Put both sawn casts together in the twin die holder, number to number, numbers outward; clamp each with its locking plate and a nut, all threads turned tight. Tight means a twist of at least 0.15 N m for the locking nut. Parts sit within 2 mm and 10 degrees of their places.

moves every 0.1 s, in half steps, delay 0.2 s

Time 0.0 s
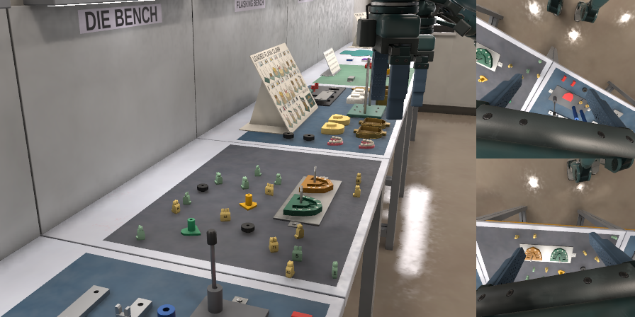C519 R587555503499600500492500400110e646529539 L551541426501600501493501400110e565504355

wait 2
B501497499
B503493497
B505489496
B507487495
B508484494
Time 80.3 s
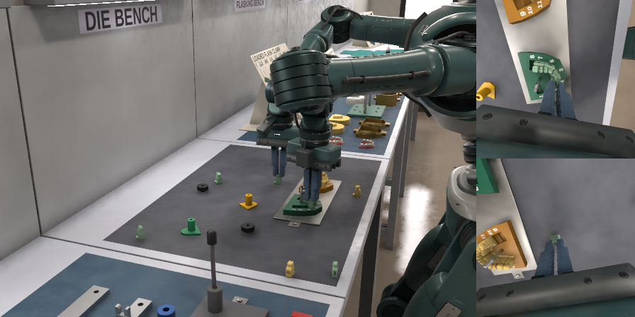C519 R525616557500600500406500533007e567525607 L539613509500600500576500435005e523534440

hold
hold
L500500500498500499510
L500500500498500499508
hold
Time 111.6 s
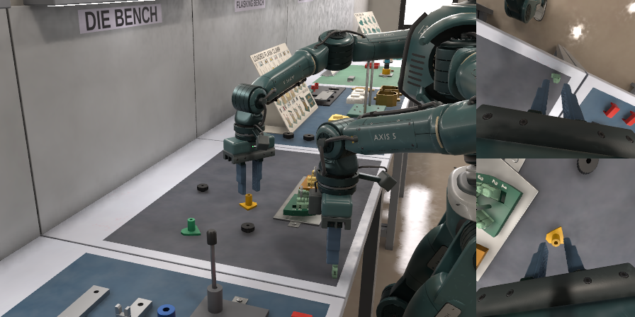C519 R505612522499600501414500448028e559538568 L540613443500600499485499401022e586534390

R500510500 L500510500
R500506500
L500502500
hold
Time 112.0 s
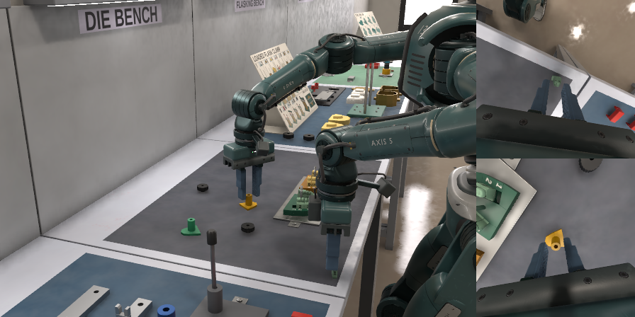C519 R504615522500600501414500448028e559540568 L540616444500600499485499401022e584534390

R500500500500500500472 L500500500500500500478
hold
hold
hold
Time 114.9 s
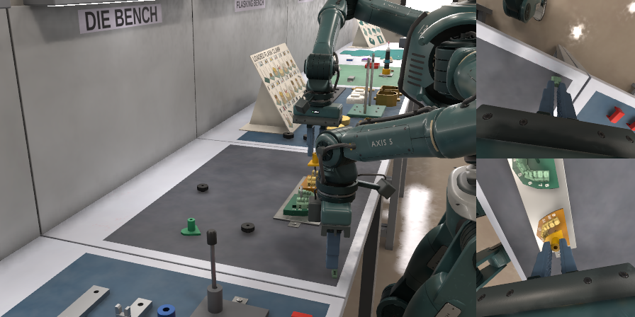C519 R547599547499600501407499537015e571510608 L540617444500600499485499401007e584534390

R500534500
R500532500
R500528500
R500522500
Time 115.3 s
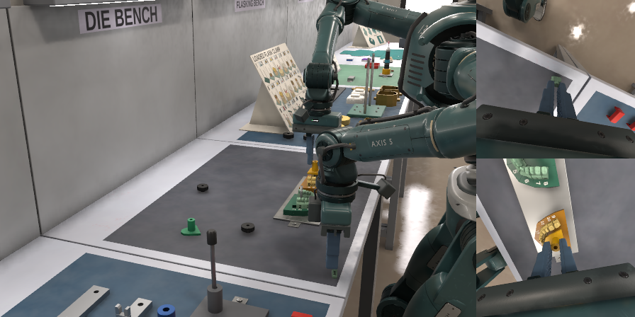C519 R547605547499600500407499537015e569514608 L540617444500600499485499401007e584534390

R500516500
R500508500
R500504500
hold
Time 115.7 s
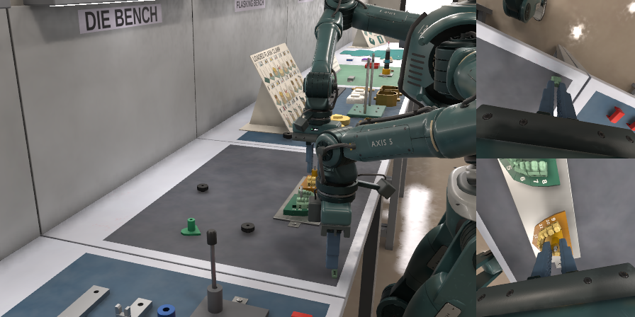C519 R546610547499600500407499537015e568517607 L540617444500600499485499401007e584534390

hold
hold
R500500500500500500510 L499486504
R500500500500500500507 L498468512
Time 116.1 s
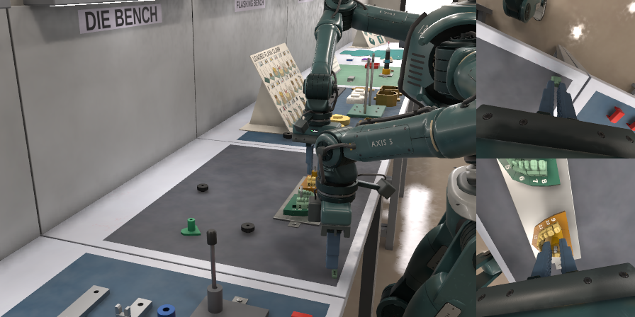C519 R546611547499600500407499537015e568517607 L540617444500600499485499401007e584534390

L495444534500498500500
R500498500 L491430560
R500486500 L484442587
R499468504 L481464605
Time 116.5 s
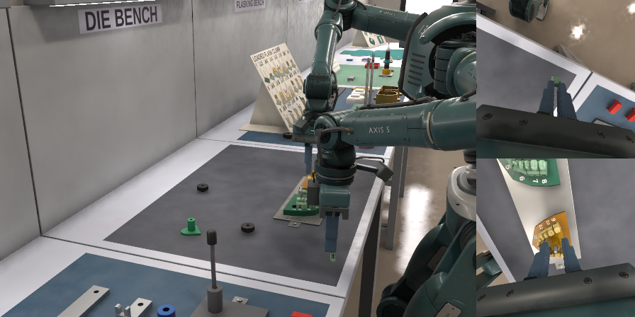C519 R547611547499600500407499537022e568517607 L539608448499600499486499401007e583534390

R501440517500506500500 L480484613500498500500
R504422539500512500514e540448540 L482494616
R511428577500524500500e559450563 L483500617502498501500e374490590
R512450611501534498500e576466583 L482500616502498501500e388488598
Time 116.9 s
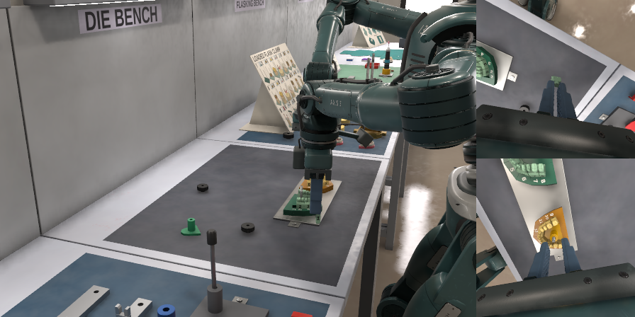C519 R547602549499600500408499540022e570513609 L534601471499600499487499401007e560535398

R516476633501540498500e588486591 L480504615e403492605
R517494638500542500500e592500586 L481508612
R517506636500542500500 L484512596502498501500
R515512624501538498500e586534572 L488512576
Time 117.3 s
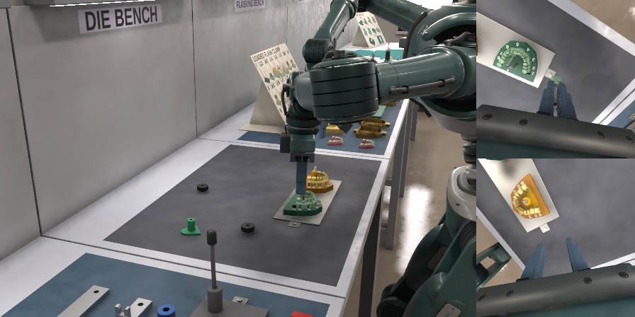C519 R549593569499600500418499558036e585506625 L530602492499600500488500401007e535533419

R512512594503528499500e564536550 L493512546
R506510559502518501500 L497508522
R502504526502508501500 L498504506
hold
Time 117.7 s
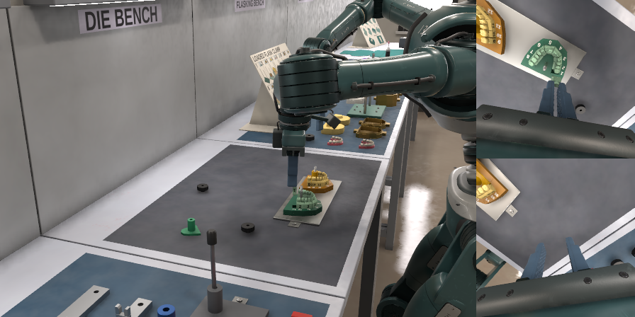C519 R552595595500600500438500578036e603511640 L527604509499600500489500401007e525534435

hold
R500500500
L501502498
L501508498
L501518498499500502500
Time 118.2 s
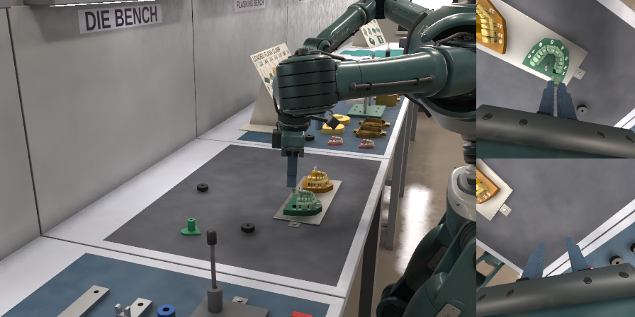C519 R552595597499600500439499579036e605512642 L527605509499600501489500401007e525534436

L501524498
L501526498
L500524500
L504518501
